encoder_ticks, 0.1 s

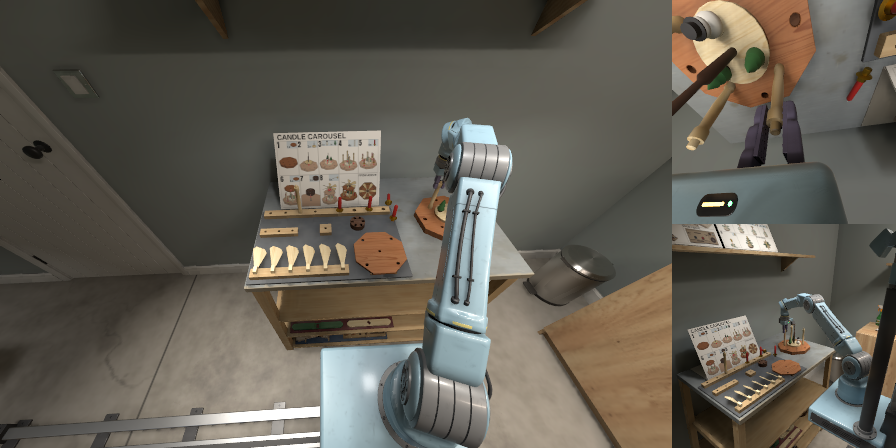R joints 18 51 -5 58 -21 84 -46, 678 -227 146, 0 0 -100, 0 100 0, 16. Torso joints 494. Base. Camera 19 181 661, 68 -3 -73, -5 -100 0
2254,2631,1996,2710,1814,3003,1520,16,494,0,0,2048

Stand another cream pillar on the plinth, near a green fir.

2255,2634,1997,2715,1817,2993,1524,0,494,0,0,2048
